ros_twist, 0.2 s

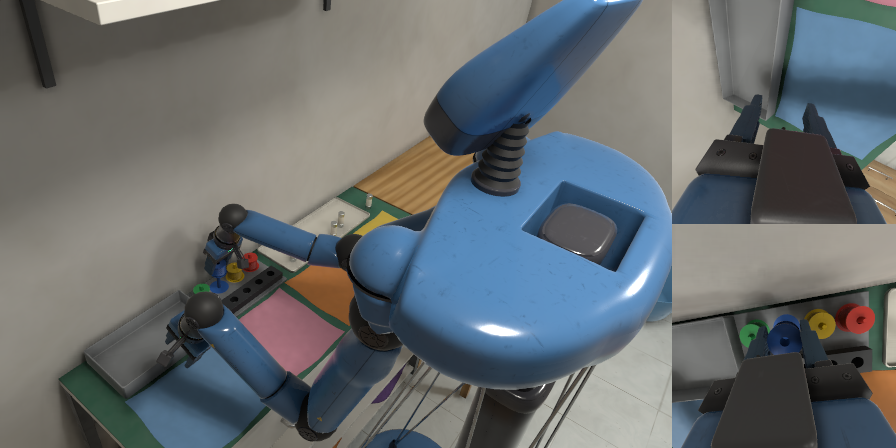R 720 33 95, 38 0 -93, 0 -100 1, 44. L 522 312 134, 45 0 -89, -89 0 -45, 60. Base. Camera -190 759 1113, 46 -66 -60, -79 -61 7

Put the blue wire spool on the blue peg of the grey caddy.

right_twist: {linear: {x: 0.003, y: -0.001, z: -0.004}, angular: {x: 0.00, y: 0.00, z: 0.00}}
right_gripper: {position: 0.038}
left_twist: {linear: {x: 0.000, y: 0.000, z: 0.000}, angular: {x: 0.00, y: 0.00, z: 0.00}}
left_gripper: {position: 0.060}
cmd_vel: {linear: {x: 0.000, y: 0.000}, angular: {z: 0.00}}
